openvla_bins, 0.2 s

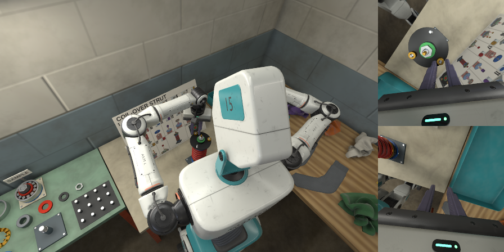R 318 -33 1074, -2 61 80, 70 -56 44, 36. L 36 30 1023, -2 60 80, -100 -7 3, 25. Base. Camera 1856, 2 -61 -80

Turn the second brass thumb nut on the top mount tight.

128 128 128 128 128 128 71 125 128 128 130 77 61 49 128 128 128
